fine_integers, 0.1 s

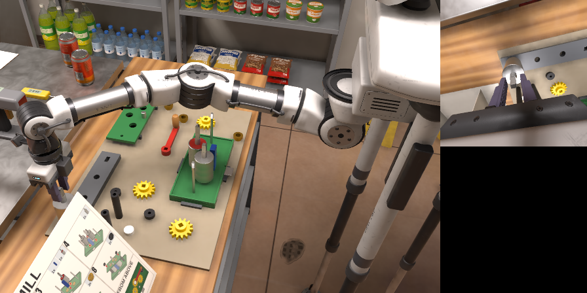R 878 250 143, 0 0 -100, 0 -100 0, 28. Base. Camera 372 836 938, 14 -72 -68, -98 -22 3
87813,25035,14350,31392,-12,39,2761,0,0,0

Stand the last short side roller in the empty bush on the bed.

87807,25037,14367,31392,-18,39,0,2,-2,-1
